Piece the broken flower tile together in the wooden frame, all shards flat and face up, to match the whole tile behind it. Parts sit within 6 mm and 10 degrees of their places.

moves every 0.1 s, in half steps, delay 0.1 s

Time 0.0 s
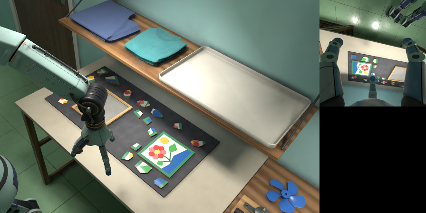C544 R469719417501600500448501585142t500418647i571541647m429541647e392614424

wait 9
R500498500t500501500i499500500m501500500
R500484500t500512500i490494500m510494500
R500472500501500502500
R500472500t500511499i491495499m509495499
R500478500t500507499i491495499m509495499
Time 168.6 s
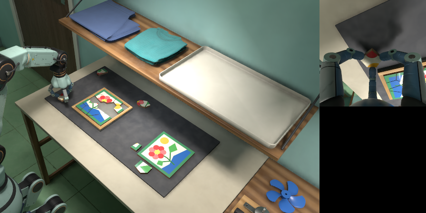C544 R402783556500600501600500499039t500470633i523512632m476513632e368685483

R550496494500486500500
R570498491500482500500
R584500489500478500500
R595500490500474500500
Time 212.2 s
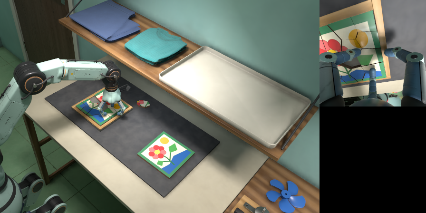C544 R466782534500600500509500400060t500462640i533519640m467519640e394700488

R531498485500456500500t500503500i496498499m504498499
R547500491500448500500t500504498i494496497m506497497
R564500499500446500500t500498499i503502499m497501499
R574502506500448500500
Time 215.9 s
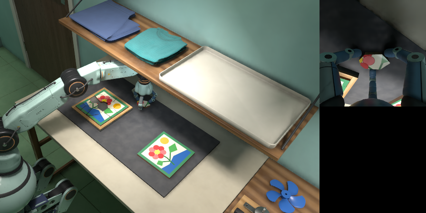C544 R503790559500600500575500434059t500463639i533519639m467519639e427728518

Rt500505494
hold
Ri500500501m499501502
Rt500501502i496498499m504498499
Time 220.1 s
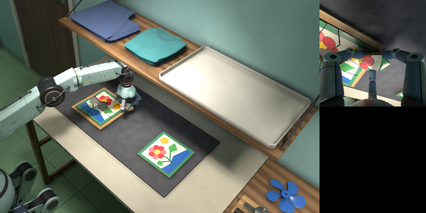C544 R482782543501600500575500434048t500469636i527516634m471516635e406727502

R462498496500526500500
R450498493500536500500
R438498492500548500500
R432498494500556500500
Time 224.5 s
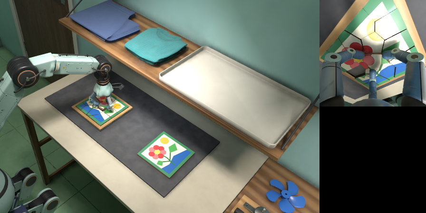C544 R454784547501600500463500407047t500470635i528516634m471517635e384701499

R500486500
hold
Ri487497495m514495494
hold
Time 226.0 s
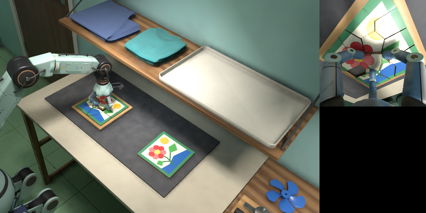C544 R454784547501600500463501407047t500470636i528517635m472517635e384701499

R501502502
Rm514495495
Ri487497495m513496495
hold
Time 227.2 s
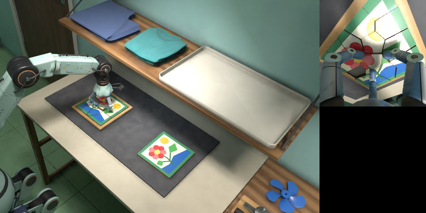C544 R454785547501600500463501407048t500470636i528517635m471517635e384702499

R500490500t500491501i506504509m494504509
R500488500t500492503i505502505m496502505
R500492500t500497503i500499498m501499498
hold
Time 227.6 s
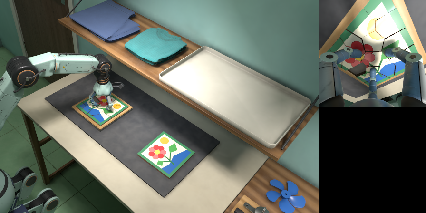C544 R454783547501600500463501407063t500463637i534521643m465521643e383701499

Rt500502500
Rt500500501i500500499
hold
hold
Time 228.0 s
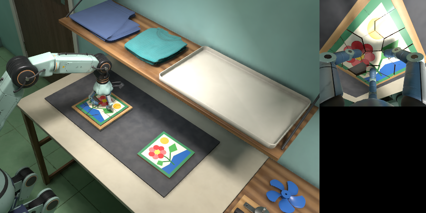C544 R454782547501600500463501407058t500463639i531518638m468519639e383701499

R496500507500492500500t500503496i498498496m502498496
R492500515500480500500t500503499i497498499m504498499
R486500525500470500500t500501499i498499497m502499497
R480500534500458500500t500502500i499500500m501500500
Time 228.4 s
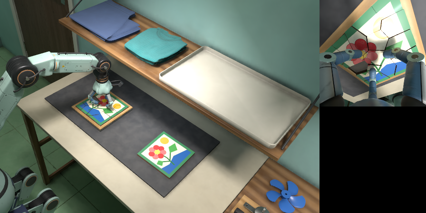C544 R453782549501600500472500404053t500465637i529517636m471517637e383701500

R477500544500448500500t500504500i495497498m505497498
R474500549500440500500t500500499i500500499m500500499
R471500552500436500500t500500499i499499499m501499499
R469500554500434500500t500503498i496498498m503498498
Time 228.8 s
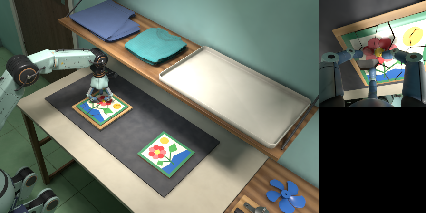C544 R448782559501600500512500401048t500467637i527516635m473516635e382703503

R468500557501430502500t500500498i502501500m498501500
R468500557501430502500
R470502556500432500500
R468500557500432500500
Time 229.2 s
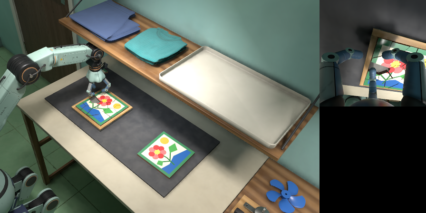C544 R441782571501600500561499421050t500467635i528516635m472516635e381706508

R469500554501434502500
R470502556501430502500
R470504558502430499500
R468506557502432499500
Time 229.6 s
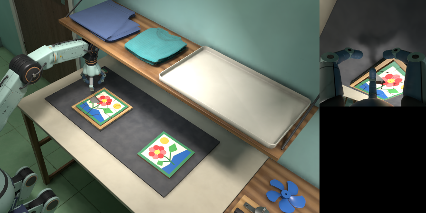C544 R434783584501600500592499462051t500466635i529517635m471517635e380710515

R469512554500434500500
R469514554500434500500
R469510554501434502500
R473504551501438502500
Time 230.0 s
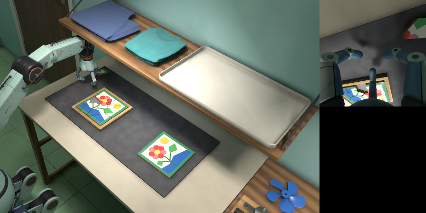C544 R427785596501600500599499511051t500466635i529517635m471517635e378717522

R479502543500448500500
R480502534500458500500
R487502520500472500500
R493500512500484500500
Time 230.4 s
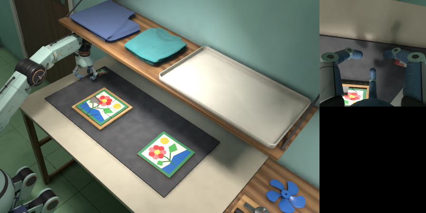C544 R422785604501600500589499546051t500466635i529517635m471517635e378726529

hold
hold
hold
B505499500
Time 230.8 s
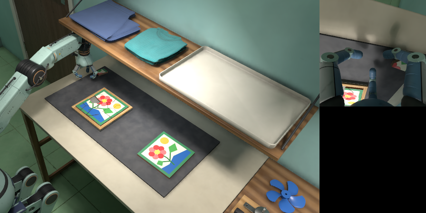C544 R422785605501600500586499550051t500466635i529517635m471517635e377727530

B517498500
B532497500
B543496500
B546496500
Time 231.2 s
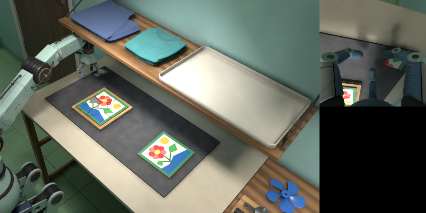C544 R428785612501600500586499550051t500466635i529517635m471517635e382727535

B539496500
B525497500
B510499500
hold
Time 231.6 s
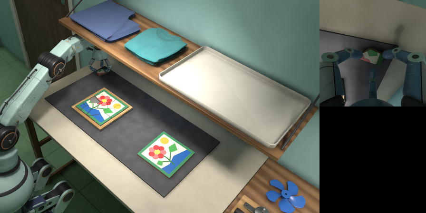C544 R440786622501600500586500550051t500466635i529517635m471517635e395727547

hold
hold
hold
hold
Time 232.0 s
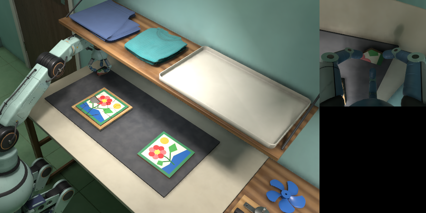C544 R439785621501600500586499550051t500466635i529517635m471517635e395727547

R499508498500498500500
R498518499
R498520499502498499500
R500520500
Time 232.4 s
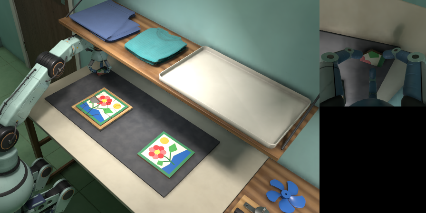C544 R439788621501600500586499551051t500466635i529517635m471517635e395727546

R499514498
R500510500
R500504500
hold
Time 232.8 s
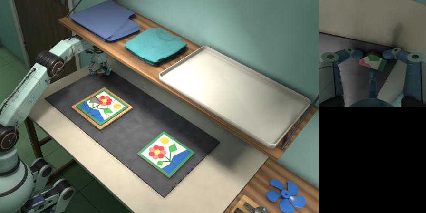C544 R439790621501600501586499551051t500466635i529517635m471517635e394725546

hold
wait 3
R498500499
hold
hold
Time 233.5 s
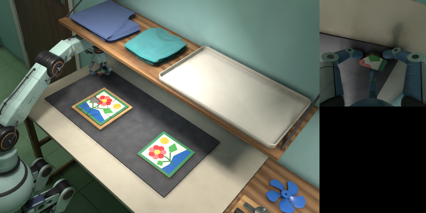C544 R439791621501600501586499551051t500466635i529517635m471517635e394725545

hold
Rt500505498i496498498m504498498
hold
Ri496498498m504498498
Ri497498499m503498499
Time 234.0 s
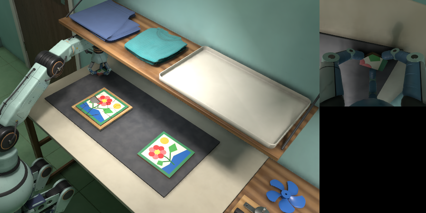C544 R439791621501600501586499551044t500471633i526515633m474515633e394725545

Ri495497500m501499500
Rt500498501i499500500
Rt500499500i496498497m505497497
Rt500503499i492496495m510495495
Rt500507497i489494493m513493493
hold
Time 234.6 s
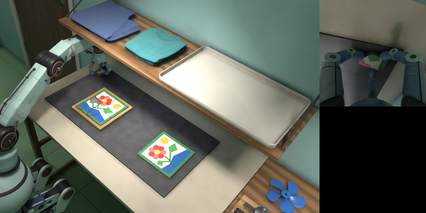C544 R439791621501600501586499551042t500470633i524513632m475513632e394725545

R500498500
R500494500
R500490500i488497495
R500486500t500505498
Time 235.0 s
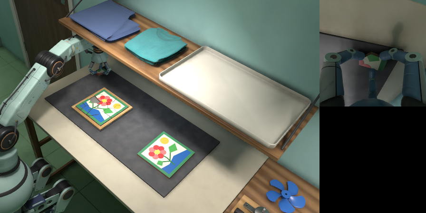C544 R439790621501600501586499551040t500471633i525511632m475513632e394725545

R498482501i488498495
R498478499
R499484498
R499492496i488499495
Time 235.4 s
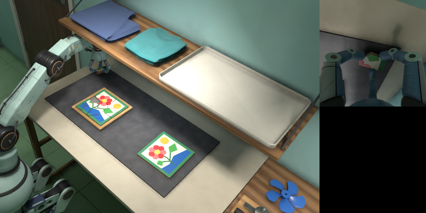C544 R438786621501600501586499551040t500471633i524511632m475513632e394724545

R499498496
hold
hold
B498500500
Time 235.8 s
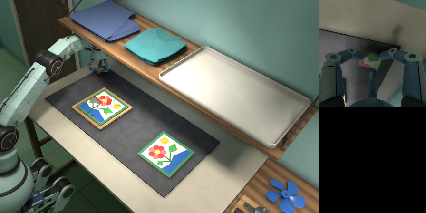C544 R438785620501600501586499551040t500471633i524511632m475513632e394723545

Ri488499495 B490499500
B476496500
R497496497500500500500i487500495 B462494500
B455493500
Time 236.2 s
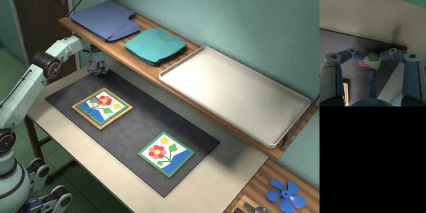C544 R435786615501600501586499551040t500471633i524511632m475513633e391724541

B456494500
B468495500
B485498500
hold
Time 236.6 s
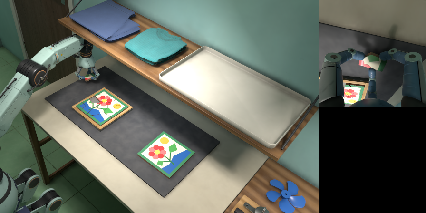C544 R425785600501600501586499551040t500472633i523512632m474513633e381724526

hold
hold
Ri488500495
hold
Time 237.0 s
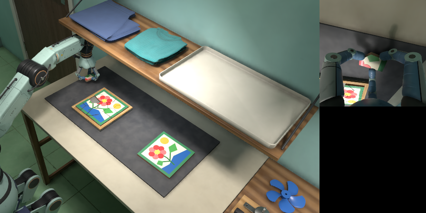C544 R425785601501600501586499551040t500472633i523512632m474513633e381724525

hold
R504500491500492500500t500504498m513495493
R505500480500484500500
R509498466500474500500
R511494458500464500500m514495493
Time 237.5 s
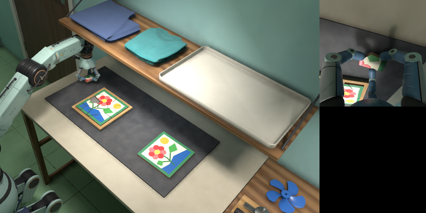C544 R426786599501600501583499556040t500472633i523513632m474514633e381721524

R514490446500454500500
R516486437500446500500
R517486433500440500500
R517492435498440501500
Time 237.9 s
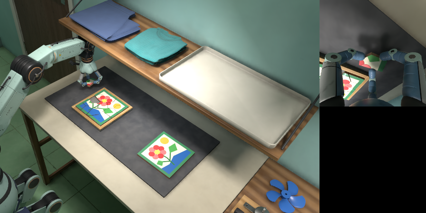C544 R429784587501600501559499581040t500472633i523513632m474514633e380710515

R519498434498438501500
R519500434498434501500t500503498
R520498438500434500500
R521498440500432500500
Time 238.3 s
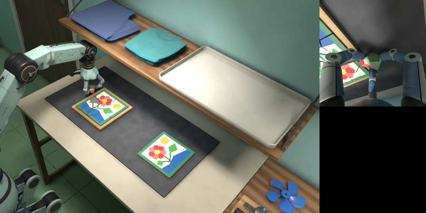C544 R433783573501600501516499599040t500472633i523513632m474514633e379702506

R522500444498436501500t500503499i487500495
R520500451498440501500
R517500458500446500500
R514498467500458500500
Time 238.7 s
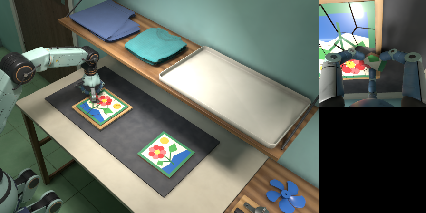C544 R438783561500600501467499594040t500472633i523513632m474514633e379698500

R511500478498472501500
R505500488498484499500i487500494
hold
R499500498500498500500
